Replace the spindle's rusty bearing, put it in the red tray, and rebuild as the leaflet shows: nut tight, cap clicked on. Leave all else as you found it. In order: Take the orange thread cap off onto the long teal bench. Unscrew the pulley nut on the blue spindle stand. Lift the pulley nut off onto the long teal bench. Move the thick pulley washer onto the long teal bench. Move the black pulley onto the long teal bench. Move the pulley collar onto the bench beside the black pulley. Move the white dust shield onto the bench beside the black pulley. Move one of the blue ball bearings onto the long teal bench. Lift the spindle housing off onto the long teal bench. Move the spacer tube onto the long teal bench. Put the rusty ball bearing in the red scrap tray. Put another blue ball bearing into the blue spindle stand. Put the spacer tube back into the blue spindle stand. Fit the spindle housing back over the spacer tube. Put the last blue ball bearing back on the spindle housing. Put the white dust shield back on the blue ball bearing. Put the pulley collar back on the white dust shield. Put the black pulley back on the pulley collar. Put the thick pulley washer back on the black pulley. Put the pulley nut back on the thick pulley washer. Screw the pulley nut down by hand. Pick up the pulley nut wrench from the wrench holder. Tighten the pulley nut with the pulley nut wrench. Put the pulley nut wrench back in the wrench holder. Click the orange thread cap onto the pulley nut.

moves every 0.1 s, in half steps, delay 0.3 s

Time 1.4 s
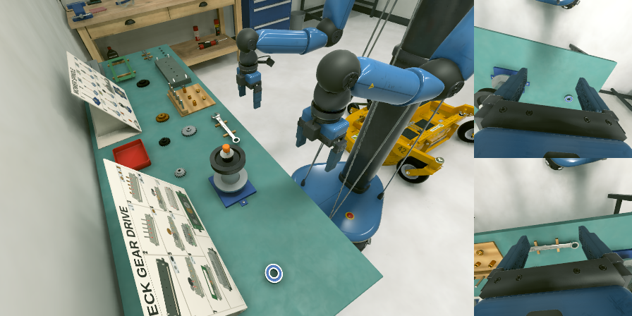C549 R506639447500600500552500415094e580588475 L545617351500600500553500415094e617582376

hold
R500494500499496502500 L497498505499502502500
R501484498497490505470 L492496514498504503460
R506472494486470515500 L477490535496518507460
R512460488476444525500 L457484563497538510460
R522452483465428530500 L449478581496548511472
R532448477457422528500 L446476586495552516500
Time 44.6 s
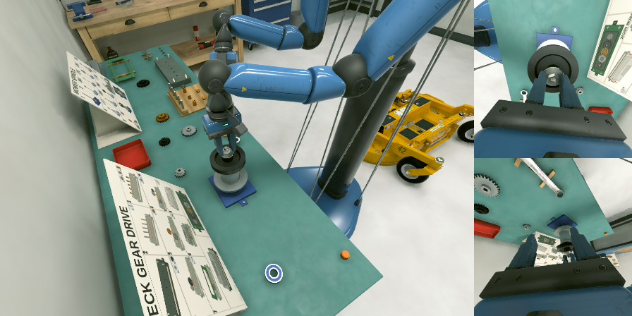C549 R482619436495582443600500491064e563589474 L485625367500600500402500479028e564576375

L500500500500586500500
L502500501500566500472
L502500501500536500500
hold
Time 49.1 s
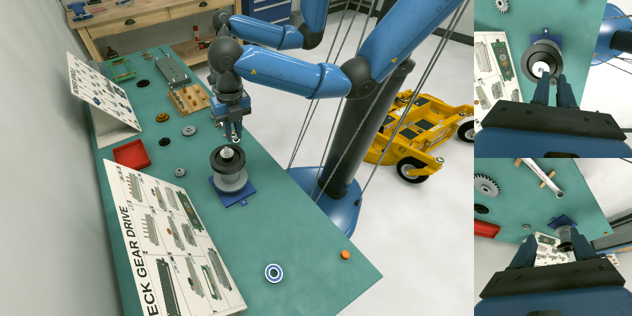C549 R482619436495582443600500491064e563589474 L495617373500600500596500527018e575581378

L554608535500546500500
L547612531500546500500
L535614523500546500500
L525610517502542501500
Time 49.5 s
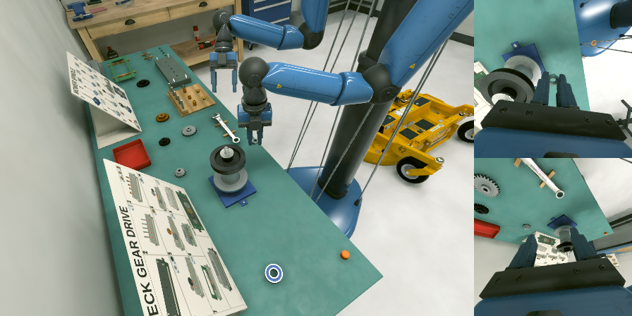C549 R482619436495582443600500491064e563589474 L510638383500600499600500491018e591587381

L515590509502526501500
L507564504500510500500
L499536502500504500500
L500518500
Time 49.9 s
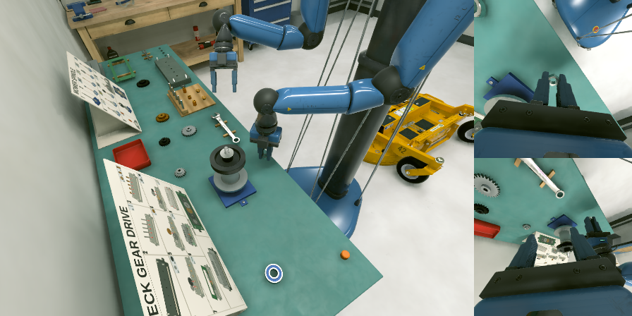C549 R482619436495582443600500491064e563589474 L518663388500600500591500460018e595588381

hold
hold
hold
L500500500500500500516
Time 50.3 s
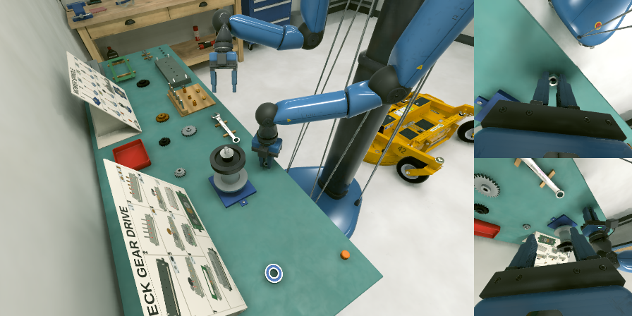C549 R482619436495582443600500491064e563589474 L518670388500600500590500457019e594587381

hold
hold
hold
hold
hold
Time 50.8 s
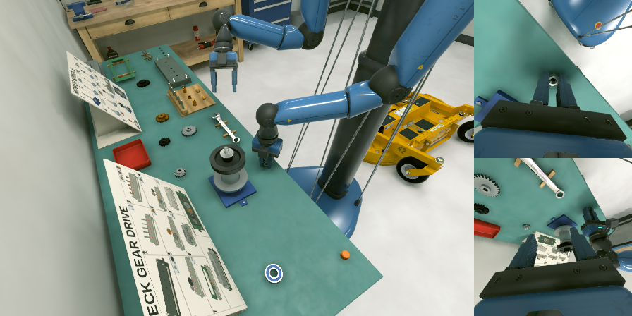C549 R482619436495582443600500491064e563589474 L518670388500600500590500457020e594587381

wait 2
L500492500
L500478500
L498450499500512500500
L495420497500526500523
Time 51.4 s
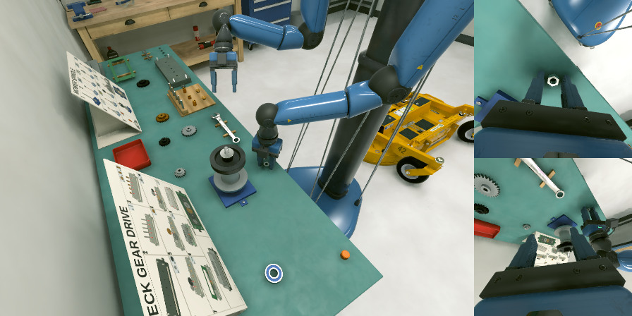C549 R482619436495582443600500491064e563589474 L518670388500600500590500457034e594587381

L489398491500540500500
L479388485500552500500
L465388477500558500500
L452392471499558497500
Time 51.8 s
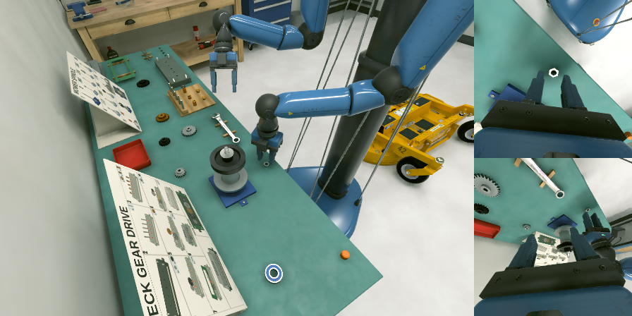C549 R482619436495582443600500491064e563589474 L517656388500600500584500445034e596588381

L438406460499558497500
L422422451500558500500
L413446443500556500500
L414472441498552499500
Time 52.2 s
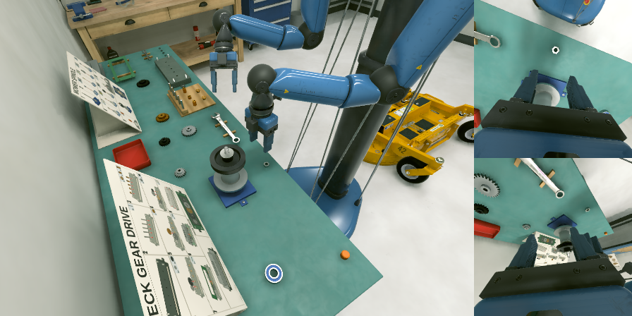C549 R482619436495582443600500491064e563589474 L509632382500600500553500415057e585585380

L430500453498536499500
L453522469500518500500
L477526484499508502500
L493518496499502502460
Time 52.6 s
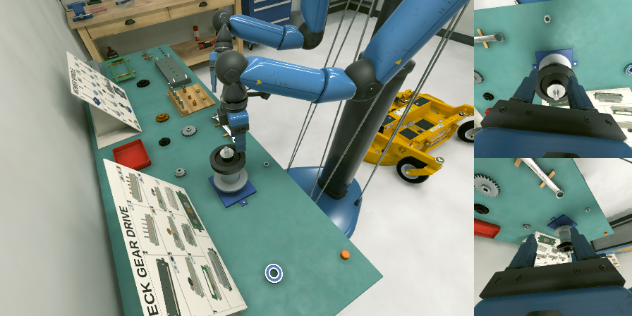C549 R482619436495582443600500491064e563589474 L490623370500600500515500401057e567577376

L502510501499498502460
L502502501499498502460
L502500501500500500500
L500500500500500500460
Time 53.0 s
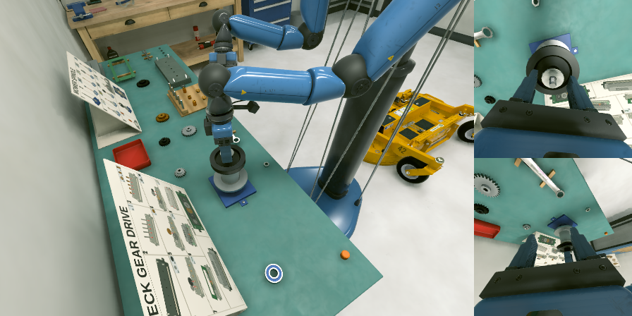C549 R482619436495582443600500491064e563589474 L485628367500600500510500400057e565576375

L500500500500500500490
L500500500500500500490
L502500501500500500490
hold
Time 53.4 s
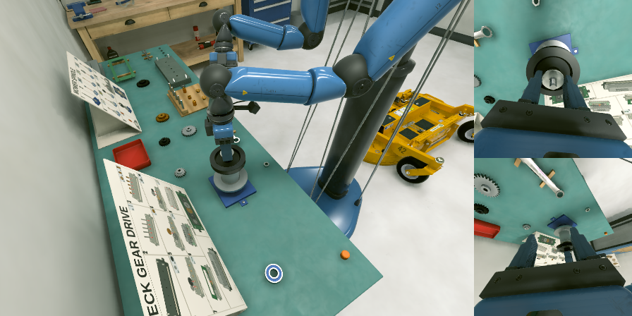C549 R482619436495582443600500491064e563589474 L486628367500600500510500400041e565576375

hold
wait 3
L500492500
L500480500
L502450501
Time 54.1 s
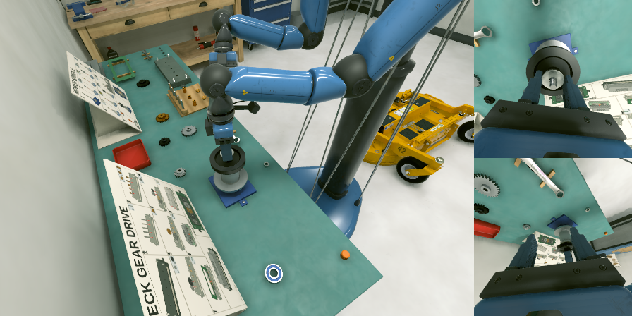C549 R482619436495582443600500491064e563589474 L486628367500600500510500400041e565576375

L506426501
L518430501501500503500
L532450501499500506500
L553490501501500503500
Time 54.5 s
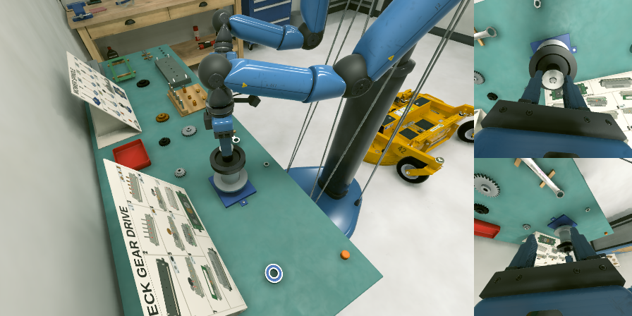C549 R482619436495582443600500491064e563589474 L486618367500600500510500400041e564576375

L568530504501498498500
L576566502500498496500
L576588502500498496500
L571600503500498496500
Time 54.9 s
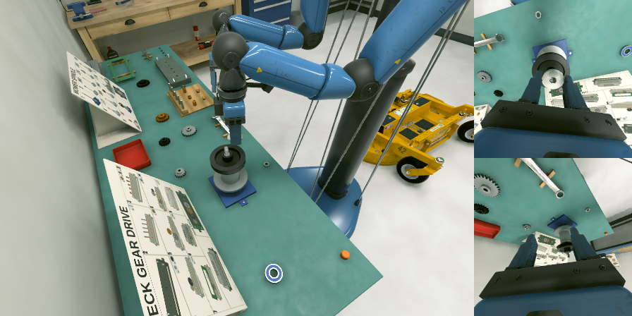C549 R482619436495582443600500491064e563589474 L497615368497600500510500401041e574581376

L565604504
L559608503
L550608502
L543610502
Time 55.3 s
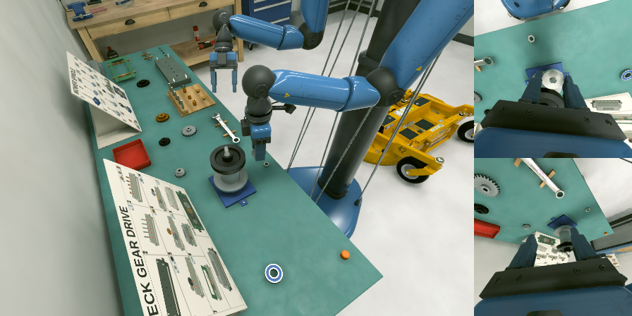C549 R482619436495582443600500491064e563589474 L513636368501600500512500401041e591587377

L534606502499498502500
L521584501
L512558500
L503534499
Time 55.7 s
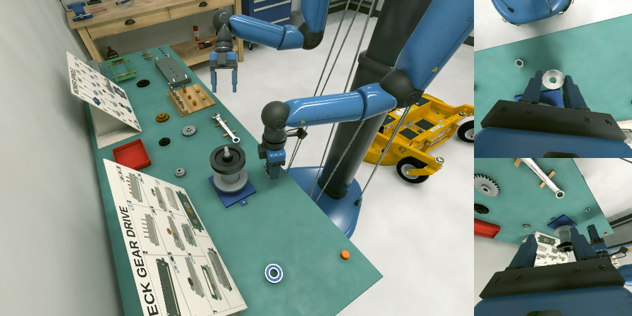C549 R482619436495582443600500491064e563589474 L522661368500600500512500401041e600588378

L500516500
hold
L500500500
hold
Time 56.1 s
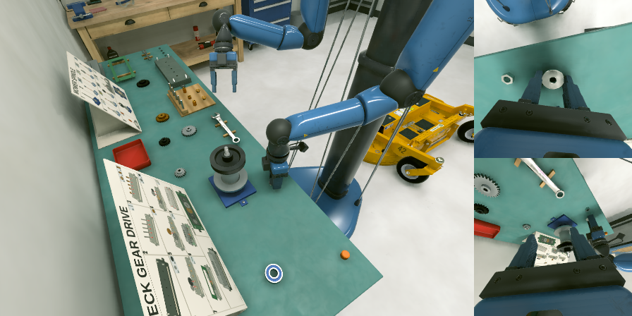C549 R482619436495582443600500491064e563589474 L524670368500600499512500401041e600588378

hold
L500500500500500500516
hold
hold
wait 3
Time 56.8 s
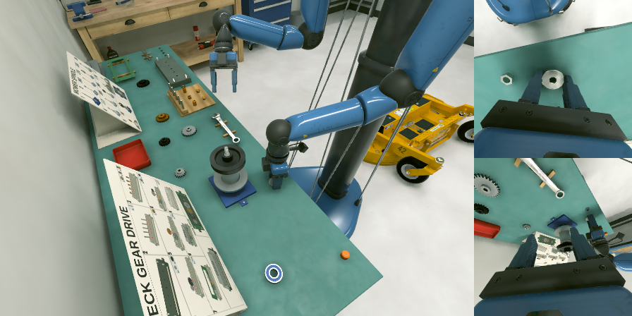C549 R482619436495582443600500491064e563589474 L524670368500600499512500401041e600588378

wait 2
L500492500
L500480500
L500452500
L496424500500500500493
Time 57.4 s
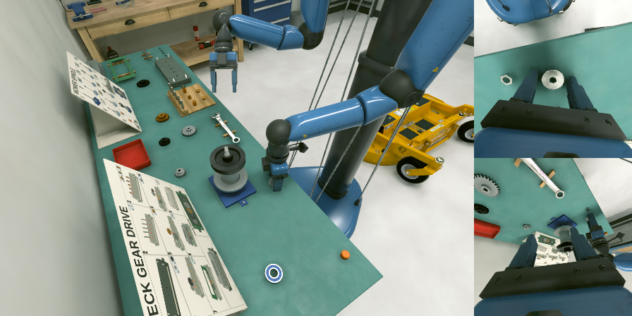C549 R482619436495582443600500491064e563589474 L524670368500600500512500401057e600588378

L486402501
L475390499501502498500
L459388499
L443394498
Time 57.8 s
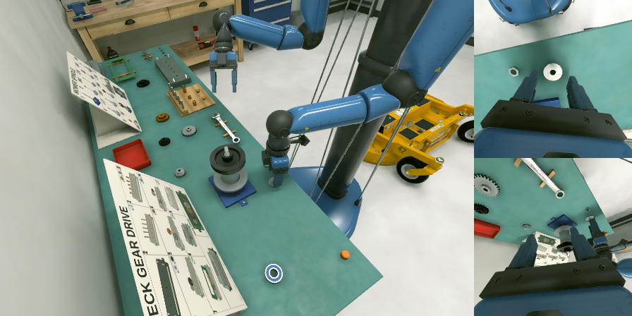C549 R482619436495582443600500491064e563589474 L523657368500600499512500401057e602589379

L425410497500502500500
L409428496
L397454496
L395480495501502498500
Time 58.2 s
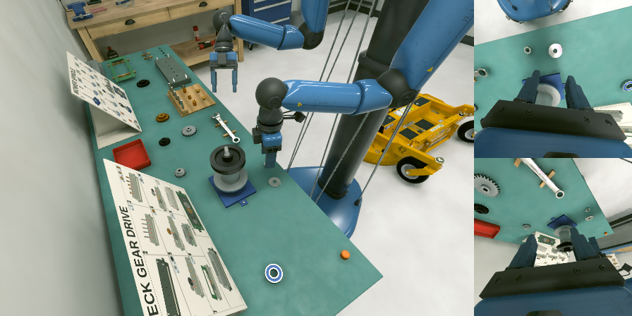C549 R482619436495582443600500491064e563589474 L513633368500600500511500401050e589586377

L418508497
L445528497
L475530499
L494518499499500502460
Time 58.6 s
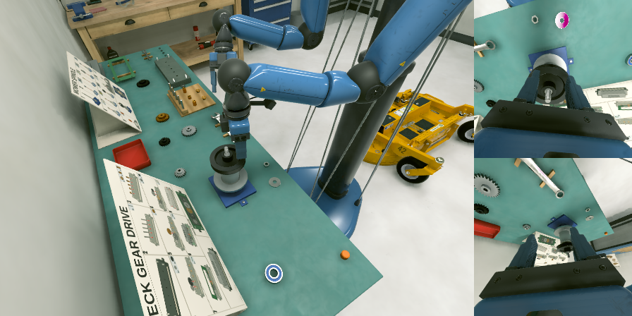C549 R482619436495582443600500491064e563589474 L491625367501600500510500400050e567577375

L503510499499500502460
L502504501499500502460
hold
L500500500
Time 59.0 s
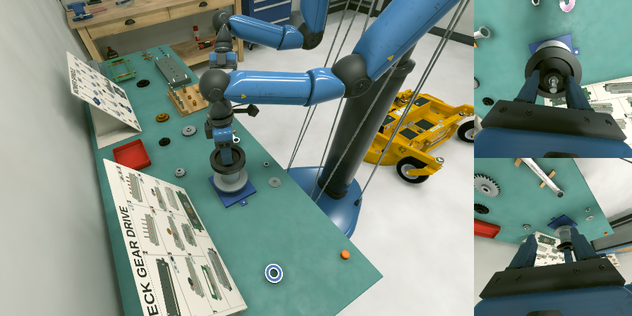C549 R482619436495582443600500491064e563589474 L485630367501600500510500400050e565576375

L501500498500500500461
hold
hold
hold
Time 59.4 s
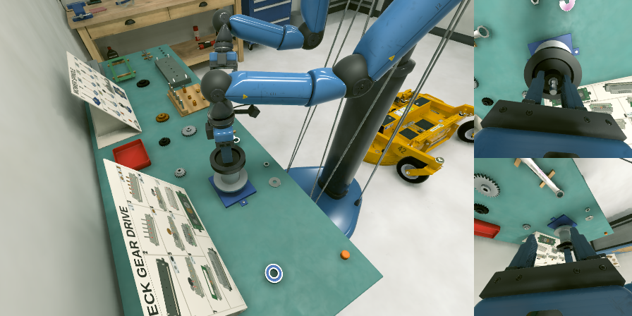C549 R482619436495582443600500491064e563589474 L486631367500600499510499400034e565576375

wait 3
L500490500
L500476500
L499446502
L500418500
L507404497500498507500
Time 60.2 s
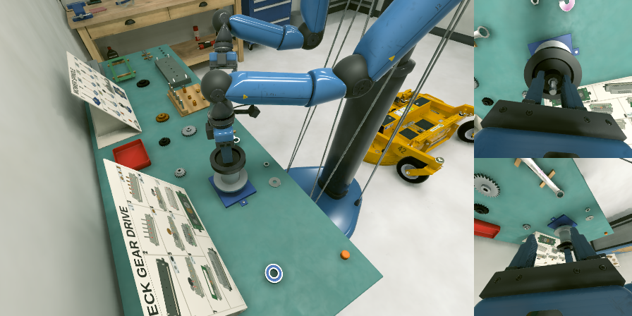C549 R482619436495582443600500491064e563589474 L486630367500600500510500400034e565576375

L514406492500496512500
L534436483499494513500
L556474473498492515500
L576516464499488506500
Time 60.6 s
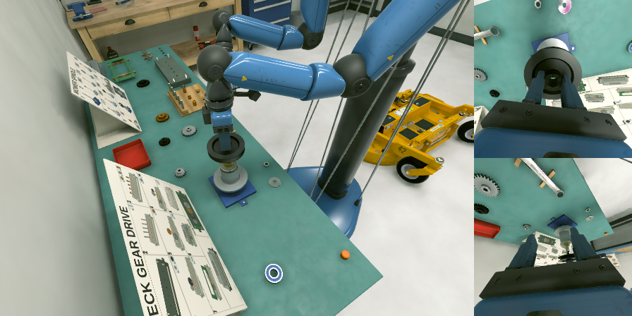C549 R482619436495582443600500491064e563589474 L486612366496600500511500401034e565576375

L590548459500486496500
L592570460503486488500
L587580464503486483500
L581590467503486488500
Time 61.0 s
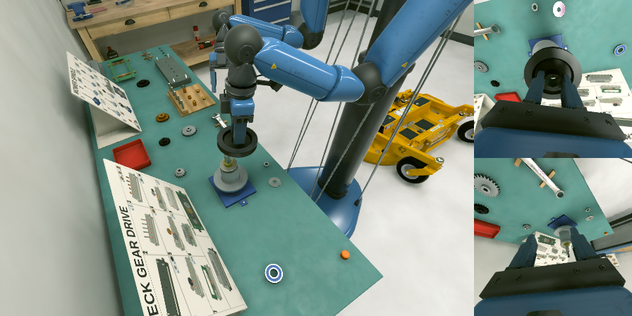C549 R482619436495582443600500491064e563589474 L500610360490599498518500402034e581583374

L573594467501486494500
L567598470499486497500
L563602473498486499500
L557604476500486500500
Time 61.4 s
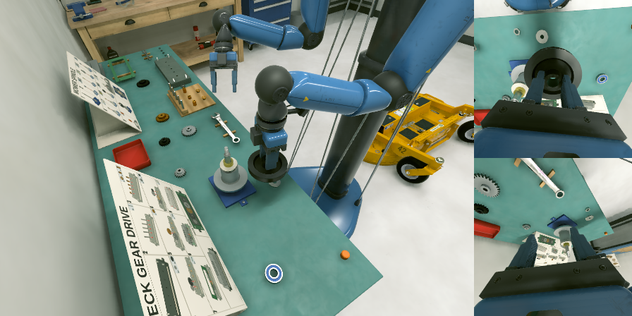C549 R482619436495582443600500491064e563589474 L519629351499600500529500404034e596588375

L545600480500488500500
L526582488500492500500
L510560495
L503536499
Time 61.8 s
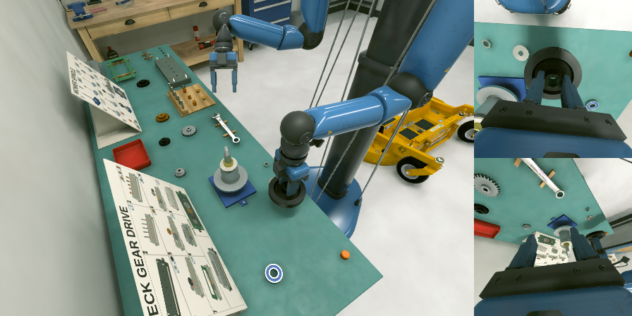C549 R482619436495582443600500491064e563589474 L532653345500600500539500408034e605589377

L500516500
hold
hold
hold
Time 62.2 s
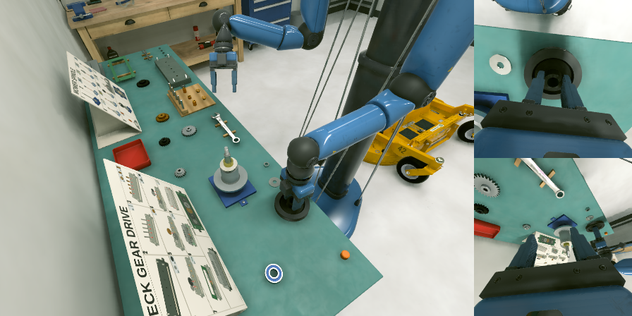C549 R482619436495582443600500491064e563589474 L534665344500600500541500409034e605589377

hold
L500500500500500500517
hold
hold
hold
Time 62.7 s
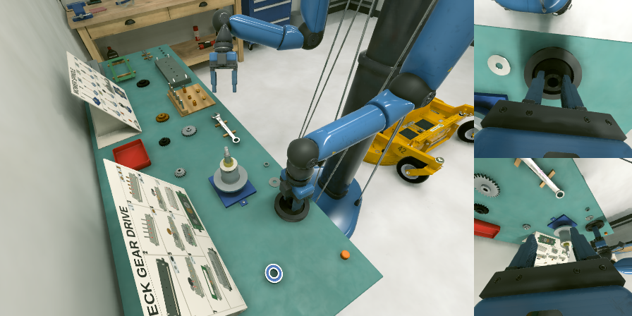C549 R482619436495582443600500491064e563589474 L534665344500600500541500409034e605589377

hold
hold
hold
hold
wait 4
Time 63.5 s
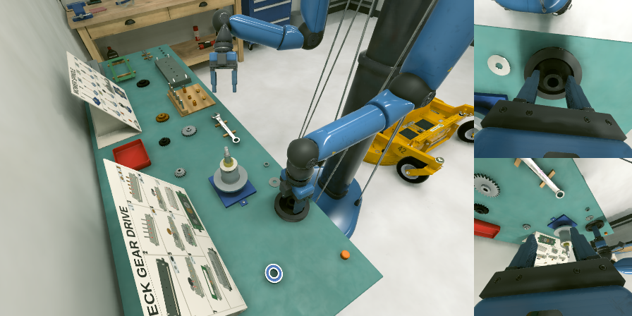C549 R482619436495582443600500491064e563589474 L534665344500600500541500409051e605589377

L500492500
L499482502
L490458505
L477434512500504500500
L464414518500508500500
L452404522500510500497
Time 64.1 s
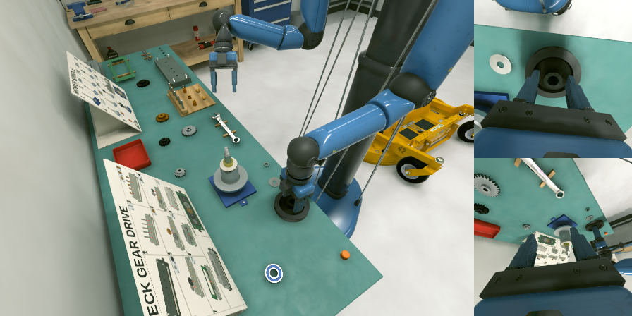C549 R482619436495582443600500491064e563589474 L534662344500600500541500409051e605589377

L443402524500512500500
L440402527501512498500
L438404530501512498500
L432408531500512500500
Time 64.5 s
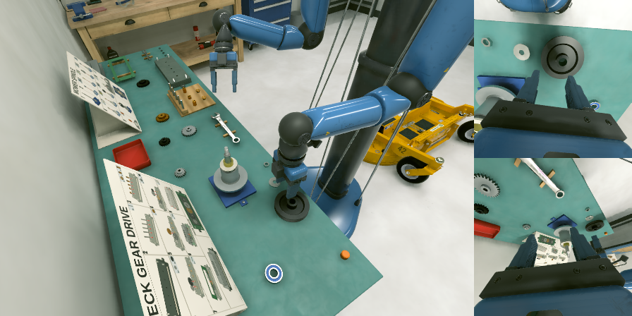C549 R482619436495582443600500491064e563589474 L525643349499600500535500406051e599588375

L427414533499512506500
L421422534497514512500
L420442536498512511500
L423466535501510503500
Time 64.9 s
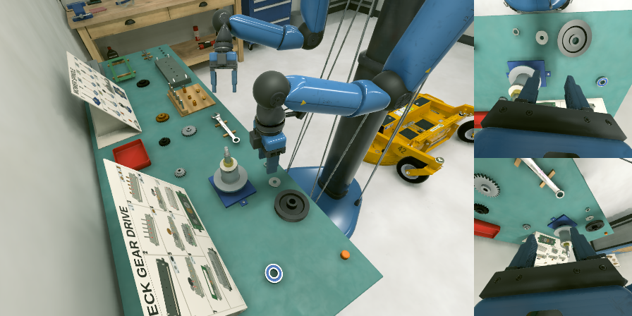C549 R482619436495582443600500491064e563589474 L510622355499600499527499404048e584585374

L435504531502510492500
L448542525503508488500
L464576518502508492500
L477598512501510498500
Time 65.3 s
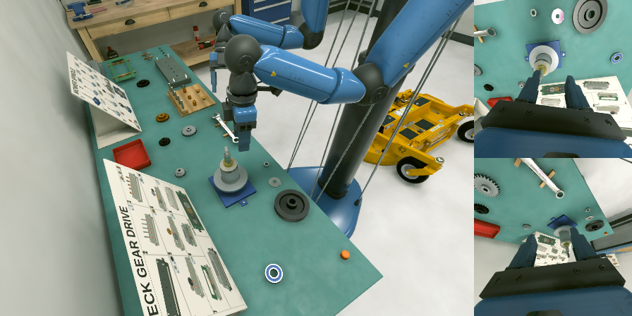C549 R482619436495582443600500491064e563589474 L493611363495600499518500402048e569578374

L490596505500508500500
L499580502
L503552499501502503500
L501528498501500503460
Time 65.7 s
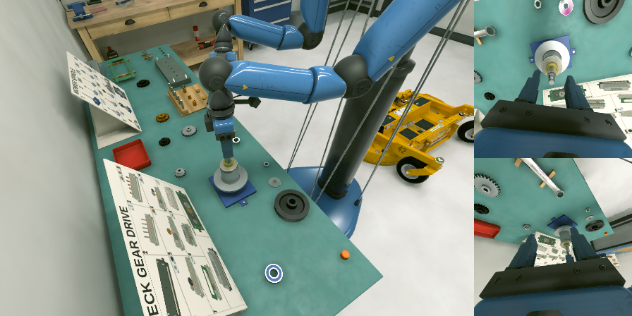C549 R482619436495582443600500491064e563589474 L486629367501600500511500401048e564576375

L500512500499500502460
L500504500500500500460
L503500499500500500462
hold
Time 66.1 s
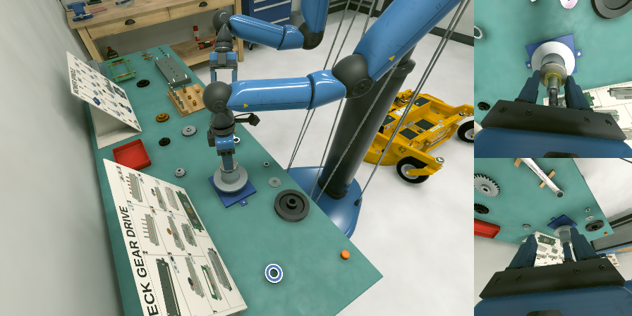C549 R482619436495582443600500491064e563589474 L485639367500600500510500401046e565576375

L500500500
hold
hold
hold
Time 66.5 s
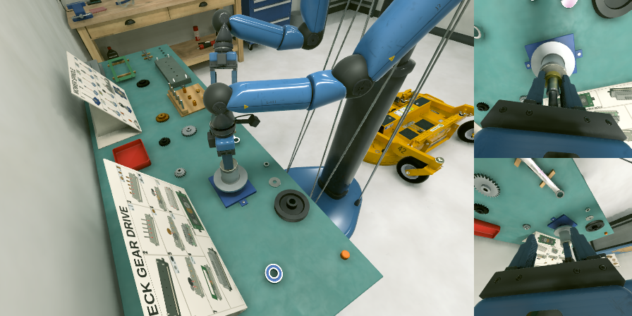C549 R482619436495582443600500491064e563589474 L486639367500600500510500400031e565576375

hold
L500492500
L500480500
L500452500
L502426501
L503410499
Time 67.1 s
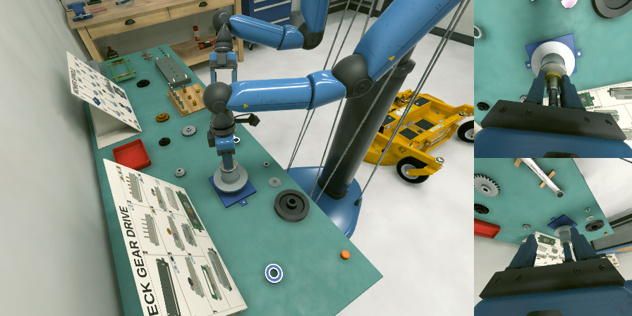C549 R482619436495582443600500491064e563589474 L485637367500600500510500400031e565576375

L508406495500498500500
L523422486500492500500
L543448472501488503500
L564482457500484504500
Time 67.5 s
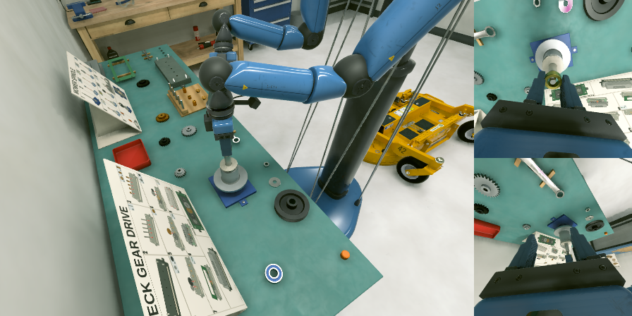C549 R482619436495582443600500491064e563589474 L486618367499600500510500401031e565576375

L580510445499480506500
L592534441500478500500
L594548440501476494500
L590558444501476494500
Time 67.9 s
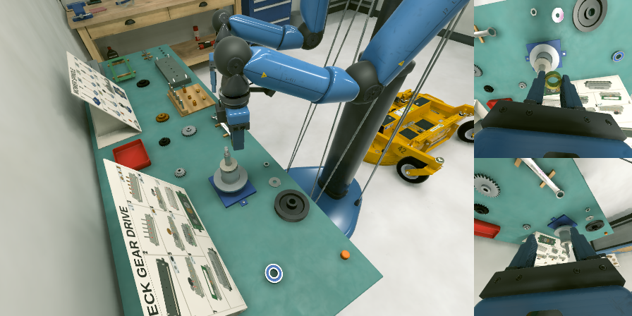C549 R482619436495582443600500491064e563589474 L499613358495600499522500403031e576581373

L586566447501476494500
L583570447500476496500
L580570448498476499500
L579574450498476499500
